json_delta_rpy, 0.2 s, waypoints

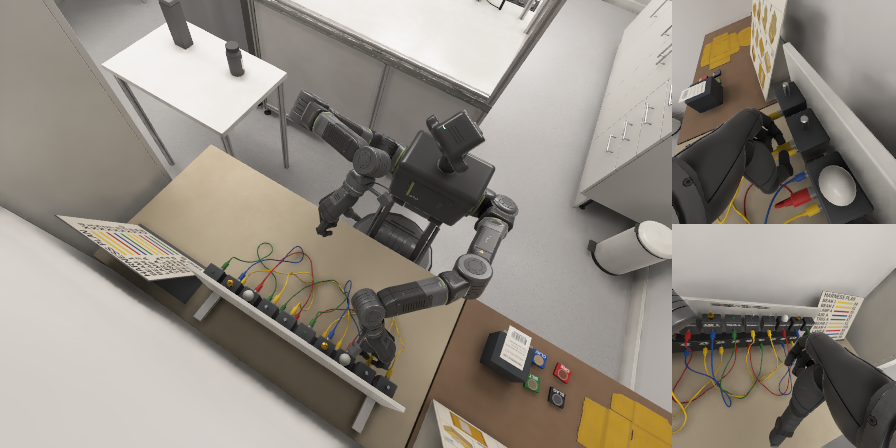R 471 -178 322, 16 23 -96, 82 -58 0, 67, tips 0 -27 114, 17 67 108, 6 43 74, -10 41 66, -21 39 59. L 683 78 140, 34 -10 -94, 0 -99 11, 1, tips 16 -35 105, 18 -57 108, 7 -45 62, -10 -42 56, -22 -42 51. Base. Camera 815 -55 1105, -42 -16 -89, -52 85 9

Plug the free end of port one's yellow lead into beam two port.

{"right": {"position": {"x": -0.2, "y": -0.2, "z": 0.5}, "grip": 0.69, "thumb": {"thumb_x": -0.5, "thumb_y": 0.0, "thumb_z": 0.4}, "index": {"index_x": -0.4, "index_y": -0.2, "index_z": -0.3}, "middle": {"middle_x": 0.0, "middle_y": 0.1, "middle_z": 0.2}, "ring": {"ring_x": 0.0, "ring_y": 0.0, "ring_z": 0.1}, "little": {"little_x": 0.3, "little_y": -0.1, "little_z": -0.6}}, "left": {"position": {"x": 6.1, "y": -0.4, "z": 1.3}, "rotation": {"roll": -0.1, "pitch": -0.4, "yaw": -0.2}, "thumb": {"thumb_x": 3.9, "thumb_y": -16.5, "thumb_z": -9.7}, "index": {"index_x": 4.0, "index_y": 18.3, "index_z": -12.8}, "middle": {"middle_x": 0.0, "middle_y": 0.8, "middle_z": 0.5}, "ring": {"ring_x": -0.5, "ring_y": 0.5, "ring_z": 0.6}, "little": {"little_x": 0.4, "little_y": 0.0, "little_z": -0.1}}, "base": {"forward": 0.1, "left": 0.0, "turn_left": 0.0}}
